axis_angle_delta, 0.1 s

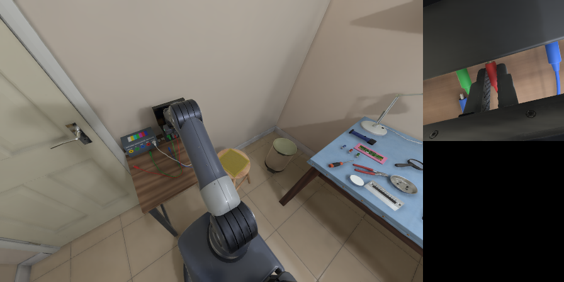R 721 -51 59, 26 0 -97, -1 -100 0, 12. Base. Camera 7 110 743, 57 -37 -73, -54 -84 0

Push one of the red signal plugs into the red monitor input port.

position: 1.2 0.0 0.1; rotation: -0.15 -0.99 0.03 1.4; gripper: 0.0
base: 0.0 0.0 0.0
